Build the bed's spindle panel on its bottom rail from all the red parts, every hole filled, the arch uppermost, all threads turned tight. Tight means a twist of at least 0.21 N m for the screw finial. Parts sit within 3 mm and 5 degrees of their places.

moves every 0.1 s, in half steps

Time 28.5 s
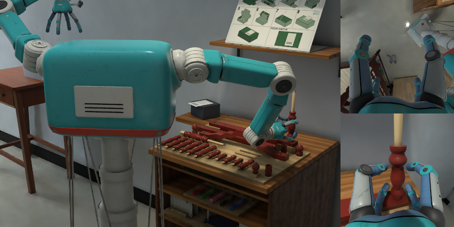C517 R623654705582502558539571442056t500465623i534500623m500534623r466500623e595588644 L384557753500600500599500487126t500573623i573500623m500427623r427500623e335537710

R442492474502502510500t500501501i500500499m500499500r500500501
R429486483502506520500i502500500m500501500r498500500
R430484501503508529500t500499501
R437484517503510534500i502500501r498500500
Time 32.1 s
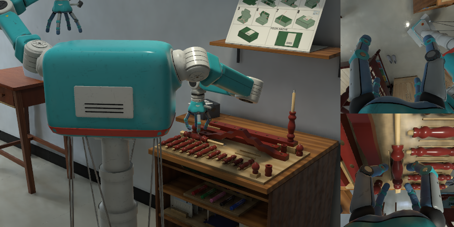C517 R528664736499600501400499496054t500466623i534500623m500533623r466500623e574607679 L384557754500600500599500487126t500573623i573500623m500427623r427500623e336537710

R502528496
R502532496
R502530496
R499526497
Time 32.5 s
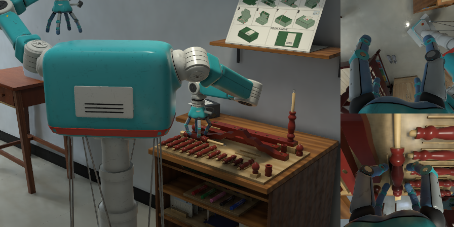C517 R528671736499600501400499495054t500466623i534500623m500533623r466500623e573610678 L384557754500600500599500487126t500573623i573500623m500427623r427500623e336537710

R499520497
R499510497
hold
hold
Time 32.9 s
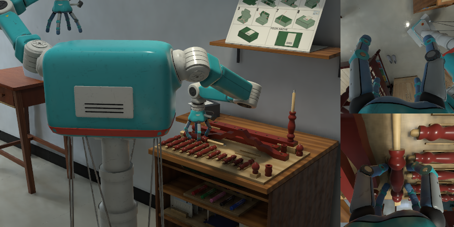C517 R528674736499600501400499496054t500466623i534500623m500533623r466500623e572612678 L384557754500600500599500487126t500573623i573500623m500427623r427500623e336537710

R500496500
hold
hold
hold
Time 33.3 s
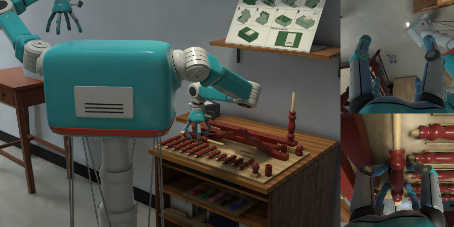C517 R528674736499600501400499495054t500466623i534500623m500533623r466500623e572612678 L384557754500600500599500487126t500573623i573500623m500427623r427500623e336537710

R500496500
hold
hold
hold
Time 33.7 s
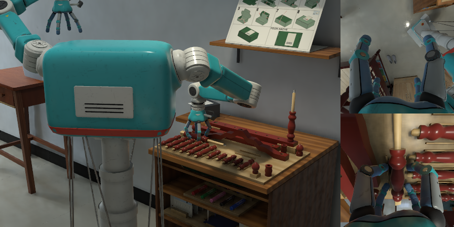C517 R528674736499600501400499495054t500466623i534500623m500533623r466500623e572611678 L384557754500600500599500487126t500573623i573500623m500427623r427500623e336537710

Rt500505500i495500500m500496500r505500500
hold
Rt500505500i495500500m500496500r505500500
Rt500505500i495500500m500496500r505500500
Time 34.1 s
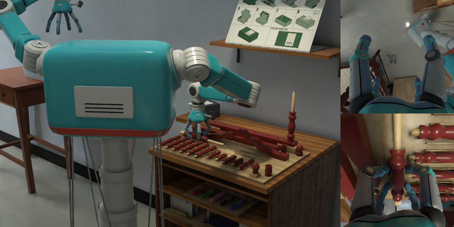C517 R528674736499600501400499496046t500471623i530500623m500530623r470500623e572611678 L384557754500600500599500487126t500573623i573500623m500427623r427500623e336537710

Rt500505500i495500500m500496500r505500500
Rt500505500i495500500m500496500r505500500
Rt500505500i495500500m500501500r501500500
Rt500506500i495500500m500501500
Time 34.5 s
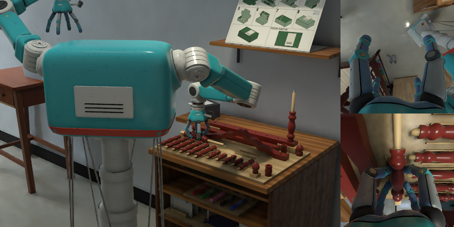C517 R528674736499600501400499496039t500476624i525500623m500528623r473500624e572611678 L384557754500600500599500487126t500573623i573500623m500427623r427500623e336537710

Rt500503499i496500499m500496499r505500499
Rt500507496i489500495m500486495r514500495
Rt500512494i482500492m500479492r521500492
Rt500514493i480500490m500479491r521500490
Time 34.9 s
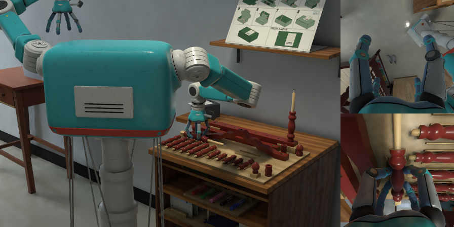C517 R528674736499600501400499496036t500478623i523500623m500527623r475500623e572611678 L384557754500600500599500487126t500573623i573500623m500427623r427500623e336537710

R499488497i481500491m500480492
R499474497r520500491
R500456500
R500444500
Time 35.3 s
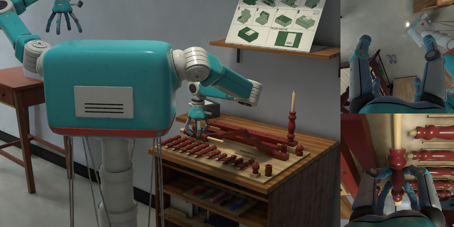C517 R528669736499600501400499495035t500478622i523500623m500526622r475500623e573610678 L384557754500600500599500487126t500573623i573500623m500427623r427500623e336537710

R501446498
R501456498
R501470498
hold
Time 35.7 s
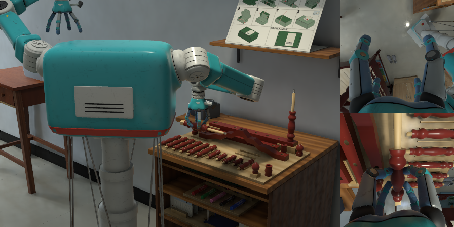C517 R528660736499600501400499495035t500478622i523500623m500526622r475500623e575606679 L384557754500600500599500487126t500573623i573500623m500427623r427500623e336537710

hold
hold
hold
hold
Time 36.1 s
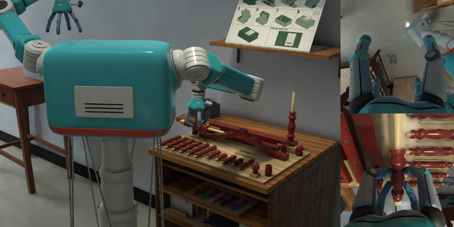C517 R528660736499600501400499495035t500478622i523500623m500526622r475500623e575606679 L384557754500600500599500487126t500573623i573500623m500427623r427500623e336537710

hold
hold
R506494500500496496500
R516492502499490487500
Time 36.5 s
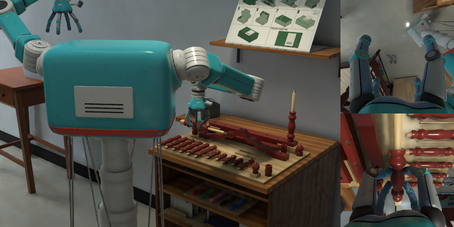C517 R528660736500600501400500495035t500478622i523500623m500526622r475500623e575605679 L384557754500600500599500487126t500573623i573500623m500427623r427500623e336537710

R528490505500486478500
R534488506500482474500
R539486505498480469500t500512495i481501491r520501491
R539486505499480467500i481501491r520501491
